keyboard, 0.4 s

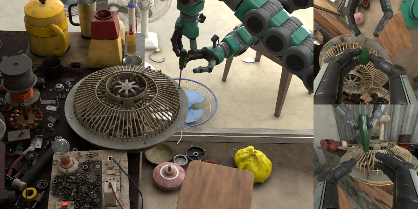R 151 1017 1322, -77 -1 -64, -64 0 77, 39, tips 0 -29 146, 12 28 146, -12 28 147. L 118 938 1289, -5 100 4, 65 6 -76, 12, tips 0 14 145, 12 -16 146, -12 -13 146. Camera 1163, 2 67 74, 100 -3 0

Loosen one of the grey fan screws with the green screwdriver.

L> f2 s1 x12
